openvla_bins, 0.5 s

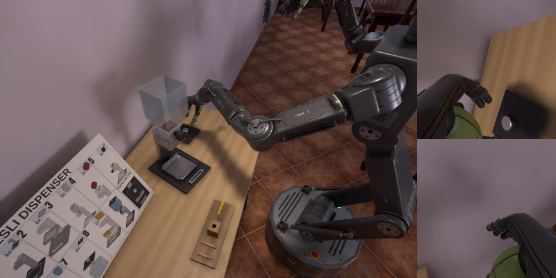R 367 -585 1088, -74 61 29, -32 -69 65, 96, tips 15 -12 123, 21 106 124, 4 106 125, -13 107 122, -28 104 102. L -88 -96 1072, -31 82 49, 54 57 -61, 50, tips 15 -14 125, 23 -79 125, 7 -79 125, -10 -40 66, -21 -39 59. Base. Camera 762, -1 -73 -69

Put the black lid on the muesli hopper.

128 128 128 128 128 128 255 128 128 128 128 128 128 128 128 128 128 128 128 128 128 128 126 130 134 127 129 128 133 128 128 128 128 128 128 128 128 128 128 128 128 128 128 128 128 128 128
